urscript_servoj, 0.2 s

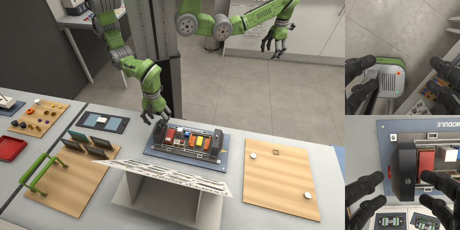R joints -18 -34 70 77 120 148 78, 396 -93 142, 1 0 -100, 50 87 0, 46, tips 19 -31 146, 18 31 146, -18 31 146, -18 -31 146. L joints 80 -23 87 50 119 149 -139, 149 590 199, 0 0 -100, 100 5 0, 69, tips 18 43 147, 18 -42 146, -18 -42 147, -18 42 146. Torso joints 823. Base. Camera 943 -117 776, -66 11 -74, 24 97 -6
servoj([-0.3194, -0.5927, 1.2261, 1.3441, 2.0881, 2.5815, 1.3586]) # right
rq_move(163) # right
set_thumb([0.019, -0.031, 0.146]) # right
set_index([0.018, 0.031, 0.146]) # right
set_middle([-0.018, 0.031, 0.146]) # right
set_ring([-0.018, -0.031, 0.146]) # right
servoj([1.4001, -0.3947, 1.5115, 0.8653, 2.0757, 2.6078, -2.4206]) # left
rq_move(116) # left
set_thumb([0.018, 0.043, 0.147]) # left
set_index([0.018, -0.042, 0.146]) # left
set_middle([-0.018, -0.042, 0.147]) # left
set_ring([-0.018, 0.042, 0.146]) # left
set_torso([0.823])
set_base([0.000, 0.000, 0.0000])

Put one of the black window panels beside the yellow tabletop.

servoj([-0.3200, -0.5962, 1.2430, 1.3329, 2.0747, 2.5968, 1.3462]) # right
rq_move(161) # right
rq_move(114) # left
set_index([0.018, -0.043, 0.146]) # left
set_middle([-0.018, -0.043, 0.147]) # left
set_ring([-0.018, 0.043, 0.146]) # left
set_base([0.000, 0.000, -0.0001])
